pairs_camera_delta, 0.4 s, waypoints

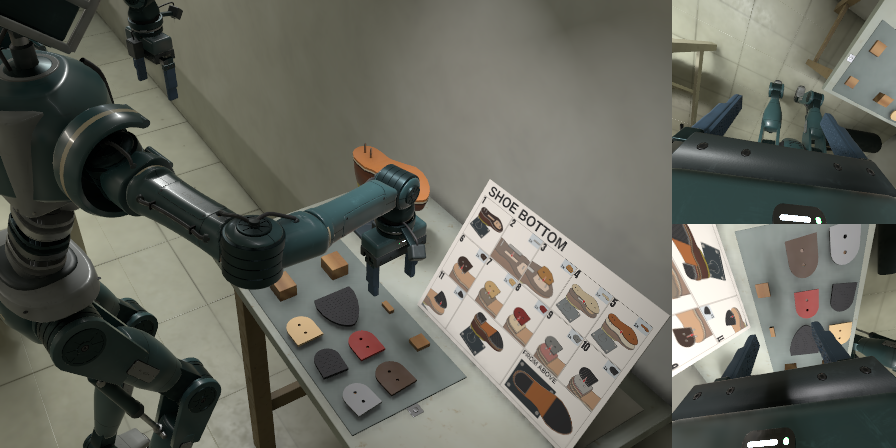R 102 100 1328, 1 77 64, -82 37 -44, 73. L -388 -303 1580, 1 78 63, 68 46 -57, 110. Base. Camera 1077, 0 -78 -63

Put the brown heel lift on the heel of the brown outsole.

R: position x=+7 y=+154 z=-19 rotation rx=-0.1 ry=-0.7 rz=-0.4 | L: position x=+0 y=+0 z=+0 | base forward=+0 left=+0 turn_left=+0.0
